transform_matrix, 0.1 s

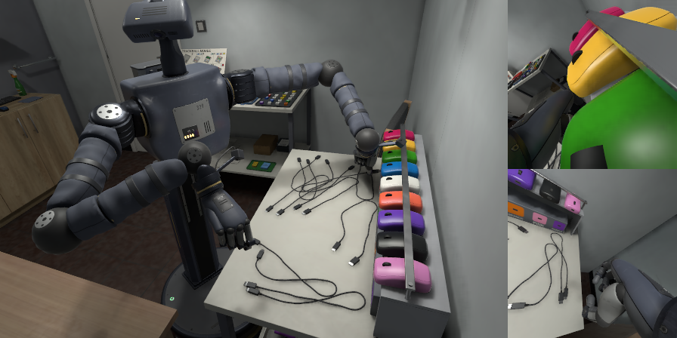R 493 -137 161, 0 0 -100, 100 -1 0, 12, tips 17 27 106, 18 66 108, 6 43 74, -10 40 66, -21 39 59. L 432 509 34, 6 9 -99, 60 -80 -4, 0, tips 14 -36 106, 19 -49 109, 7 -43 69, -10 -41 61, -21 -40 55. Base. Camera 947 -410 672, -69 51 -51, 63 77 -8
right matrix: 0.012 1.000 0.002 0.493 1.000 -0.012 0.000 -0.137 0.000 0.002 -1.000 0.161; gripper: 0.012; thumb: 0.017 0.027 0.106; index: 0.018 0.066 0.108; middle: 0.006 0.043 0.074; ring: -0.010 0.040 0.066; little: -0.021 0.039 0.059
left matrix: 0.798 0.600 0.059 0.432 0.595 -0.799 0.089 0.509 0.100 -0.036 -0.994 0.034; gripper: 0.000; thumb: 0.014 -0.036 0.106; index: 0.019 -0.049 0.109; middle: 0.007 -0.043 0.069; ring: -0.010 -0.041 0.061; little: -0.021 -0.040 0.055
base: 0.000 0.000 0.000

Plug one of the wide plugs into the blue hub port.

right matrix: 0.012 1.000 0.000 0.494 1.000 -0.012 0.000 -0.137 0.000 0.000 -1.000 0.161; ring: -0.010 0.040 0.067
left matrix: 0.796 0.602 0.064 0.439 0.596 -0.798 0.088 0.512 0.105 -0.032 -0.994 0.036; thumb: 0.018 -0.044 0.102; index: 0.021 -0.040 0.102; middle: 0.007 -0.044 0.069
